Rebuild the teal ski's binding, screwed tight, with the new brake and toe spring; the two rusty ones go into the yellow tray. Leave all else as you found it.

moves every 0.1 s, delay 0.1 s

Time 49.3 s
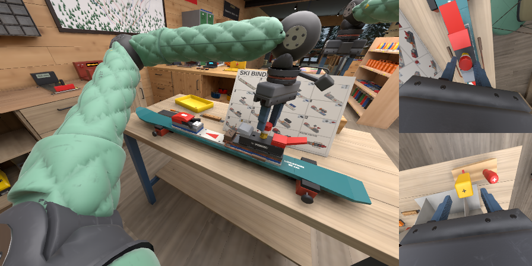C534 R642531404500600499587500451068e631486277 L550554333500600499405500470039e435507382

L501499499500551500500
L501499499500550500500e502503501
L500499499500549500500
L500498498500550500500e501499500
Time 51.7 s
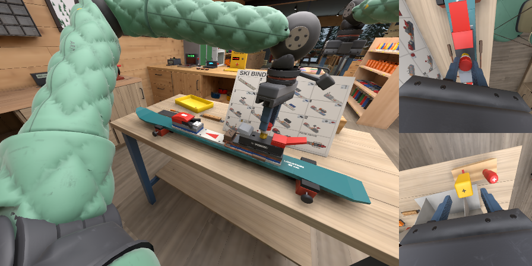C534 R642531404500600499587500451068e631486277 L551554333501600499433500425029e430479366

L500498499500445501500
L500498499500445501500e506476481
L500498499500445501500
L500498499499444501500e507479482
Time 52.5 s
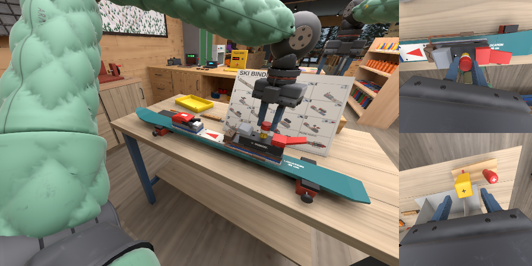C534 R642531404500600499587500451068e631486277 L551554333500600499579500438029e431465353

L500497499500444500500e505503504
L500497499500445501500e505503504
L500497499500445501500e505503504
L500497498500444501500e505503504
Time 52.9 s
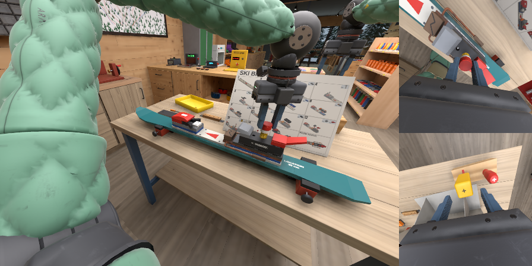C534 R642531404500600499587500451068e631486277 L551554333500600499599500516029e430464353

L500497498500445501500e506503504
L500497498500444501500e506503505
L500497499500449501500e506503505
L500497499500469501500
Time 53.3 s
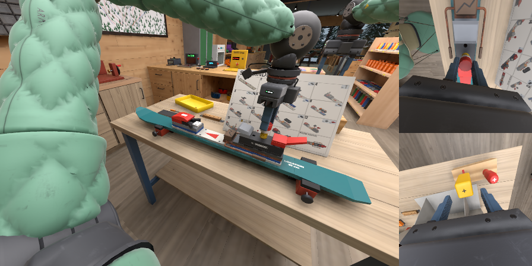C534 R642531404500600499587500451068e631486277 L551554333500600500557500582029e430465353

hold
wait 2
L500499499500500500500
hold
hold
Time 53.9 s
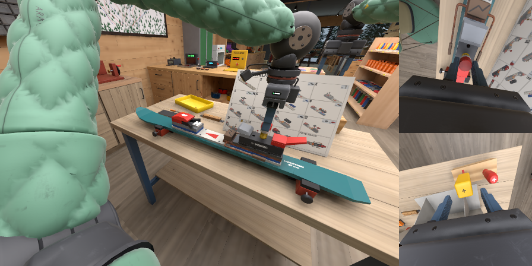C534 R642531404500600499587500451068e631486277 L550554333500600500549500587029e430464353

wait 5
L500499499500500500510
hold
L500498499
hold
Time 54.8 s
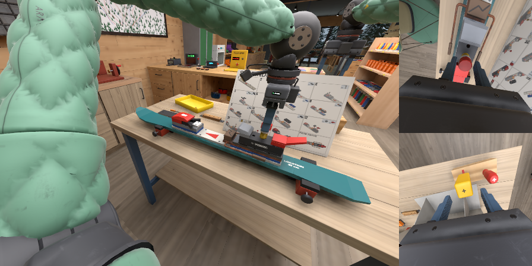C534 R642531404500600499587500451068e631486277 L550554334500600500549500587039e430464353

L501498498500501500500e506506508
L501498498500517500500e506515516
L500499498500539500500
L500499499500551500500e504531527
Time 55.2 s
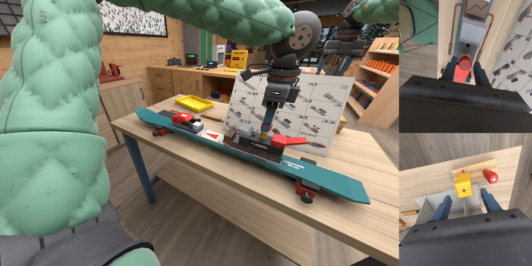C534 R642531404500600500587500451068e631486277 L551554334500600500563500577039e430468357

L500499499500556500500
L500499499500556500500e505533527
L500499498500555500500
L500499498500555500500e507530523
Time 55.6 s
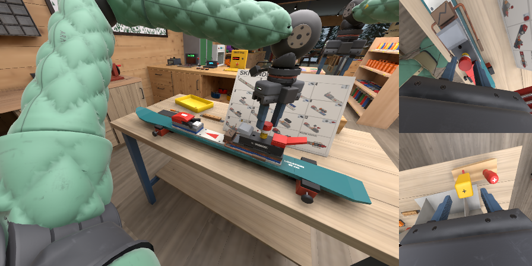C534 R642531404500600499587500451068e631486277 L551554333500600500600500507039e431480366

L500499498500555500500e507530522
L500499498500555500500e507530520
L501499498500555500500e508528518
L501499498500555500500e508527517
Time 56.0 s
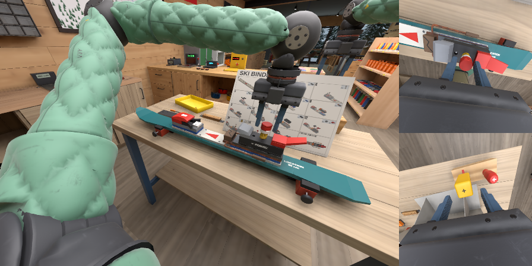C534 R642531404500600499587500451068e631486277 L551554333500600500572500431039e432491374

L500499499500554500500e507526516
L500499499500555500500e507527515
L500498498500556500500e508527514
L501499498500555500500e509525513
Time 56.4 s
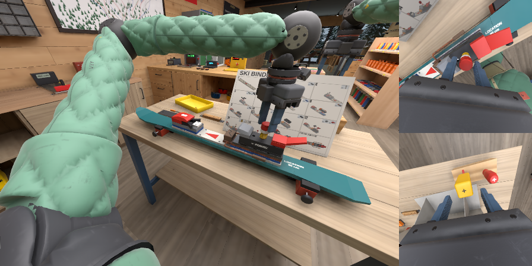C534 R642531404500600499587500451068e631486277 L551554333500600499499499400039e434501379

L500499498500555500500e508525513
L500499498500554500500
L500499499500552499500e503508503
L501498499500551499500
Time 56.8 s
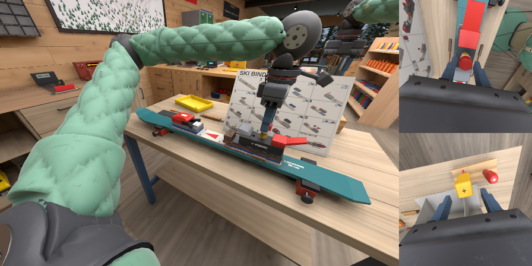C534 R642531404500600499587500451068e631486277 L550554333500600499427499431039e435507382

L500498498500550500500e503504502
L500499498501550500500
L501499498501551499500
L501499499500550500500e502502501
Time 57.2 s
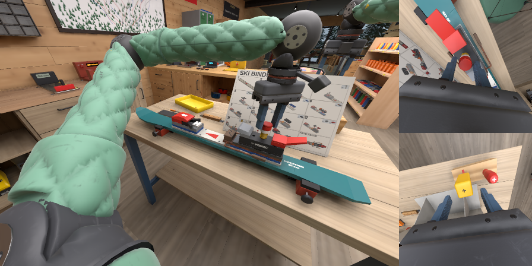C534 R642531404500600499587500451068e631486277 L550554333500600500400500499039e436508383

L500499499500551500500
L500498498500550500500e499498500
L500499498500550500500
L500498498500551500481
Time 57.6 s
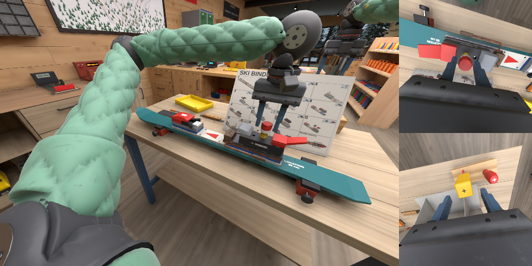C534 R642531404500600499587500451068e631486277 L550554333500600499426500567039e436506382

L500499499500551500500e504512505
L501498499500550499500
L501499499500538499500e502504502
L501499499500519500500e500496499
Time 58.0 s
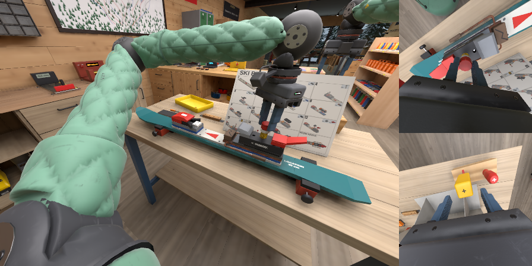C534 R642531404500600499587500451068e631486277 L550554333500600500490500600029e436509383

L501499499500493500500
L501499499500466500500
L501499499500449500500e496483492
L501499499500445500500
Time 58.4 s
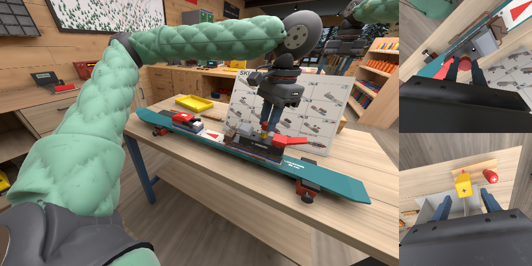C534 R642531404500600499587500451068e631486277 L551554333500600499468500595029e434502380

L501499499500444500500e498482491
L501498499500444500500e498483491
L500498499500445501500
L500498499500444501500e499480489
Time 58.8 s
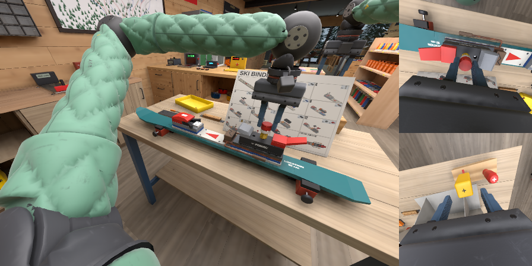C534 R642531404500600499587500451068e631486277 L551554333500600499409500541029e432492374

L500498499501443501500
L500498500501444501500e501479487
L500498500500445501500e502488492
L500498500500449501500e503490493
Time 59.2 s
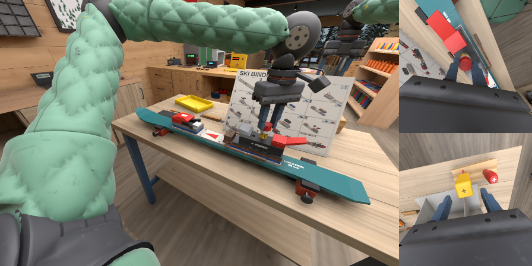C534 R642531404500600499587500451068e631486277 L551554333500600499408500462029e431483369

L500498499500449501500
L500498499500447501500e504479485
L500498499500445501500
L500498499500444502500e506476482
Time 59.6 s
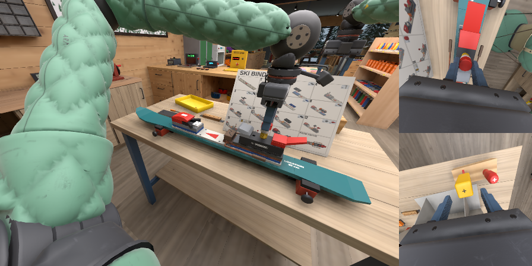C534 R642531404500600499587500451068e631486277 L551554333501600499460500408029e430474361

L499498499500444502500
L500498499500445501500e506480483
L500498499500444501500e507491493
L500498499500445500500e505499501
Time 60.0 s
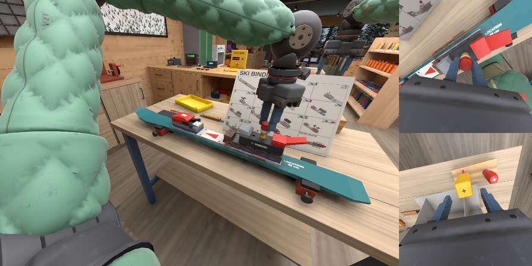C534 R642531404500600499587500451068e631486277 L551554333500600500541500409029e431465354

L500498499500445500500e505502503
L500497499500445500500e505503504
L500497499500446500500e504504504
L500497499500445500500e505503504
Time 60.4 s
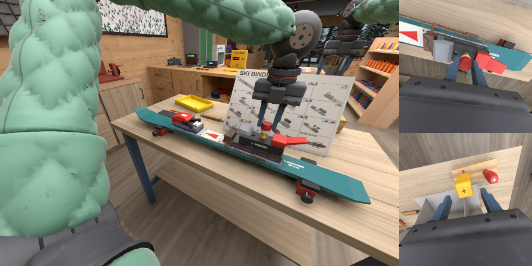C534 R642531404500600499587500451068e631486277 L551554333500600500595500467029e431464353

L500497498500444500500e505504504
L500497498500446501500e505504505
L500497498500444501500e505504505
L500497498500444500500e505503504
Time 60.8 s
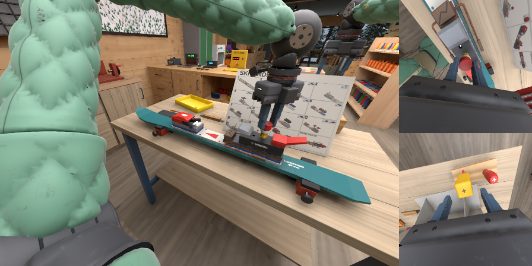C534 R642531404500600499587500451068e631486277 L551553333500600500588500548029e430464353

L500497499500452500500e505502504
L500497499500471500500
hold
hold
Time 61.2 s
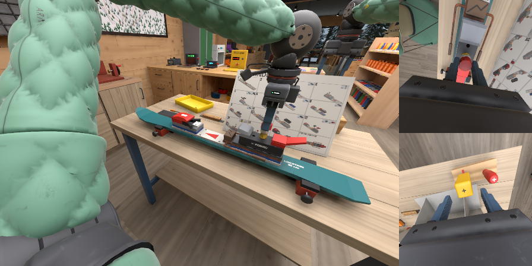C534 R642531404500600499587500451068e631486277 L550554333500600500550500587029e430464353

L500499499500500500500
hold
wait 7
L500499499500500500510
L500498499
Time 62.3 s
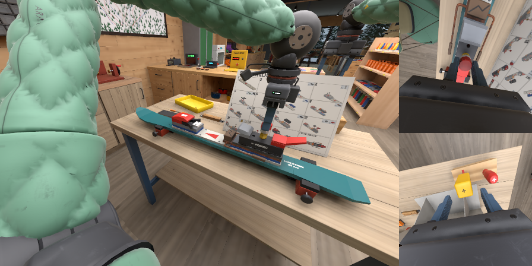C534 R642531404500600499587500451068e631486277 L550554333500600500549500587029e430464353

hold
hold
L501499498500509500500e506511512
L501499498500530500500
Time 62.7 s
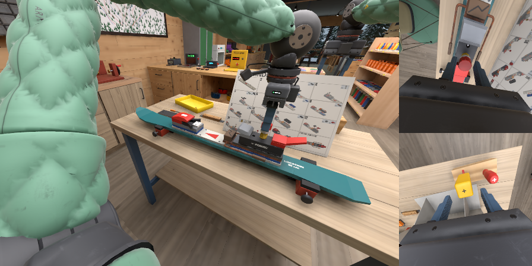C534 R642531404500600499587500451068e631486277 L551553333500600500554500584039e430465354

L500499499500548500500e504530528
L500499499500555500500
L500499499500555500500e505532527
L500498498500554500500e506532526
